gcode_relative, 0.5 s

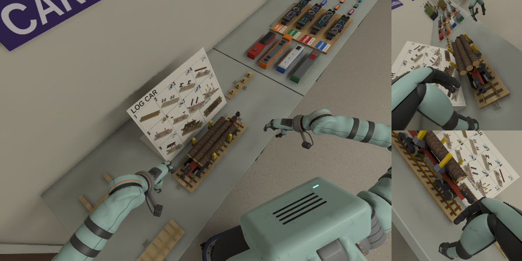R 475 -250 930, 13 11 -99, 74 65 17, 25, tips 13 13 104, 12 66 106, 6 36 62. L 406 217 1037, 0 -1 -100, -69 72 0, 59, tips 13 -3 105, 20 -75 106, 5 -75 105. Base. Camera 175 164 1711, 48 -14 -87, -35 -94 -4

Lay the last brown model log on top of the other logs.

T1 G91 G1 X0.0 Y0.0 Z0.0 A0.0 B0.0 C0.0 S25.3
T2 G91 G1 X1.3 Y7.3 Z-0.3 A-0.1 B-0.2 C-2.0 S59.5
